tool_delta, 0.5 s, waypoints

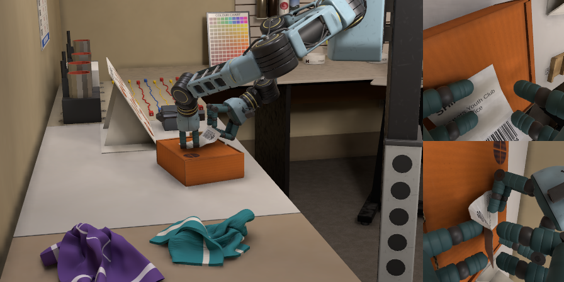R -14 459 1830, -80 49 -33, -46 -87 -19, 12, tips 19 -18 113, 19 10 109, -19 10 109, -19 -14 110. L -75 489 1826, 0 82 57, -7 -57 82, 36, tips 19 26 110, 19 -26 111, -19 -24 109, -19 26 111. Base. Camera 575, 0 26 97, 100 2 0

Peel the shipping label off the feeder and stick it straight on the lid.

R503500497501500501516t500496493i500511500m500511500r500493499 L501496505499499500509t500501500i500484505m500491505r500500500 B500500500
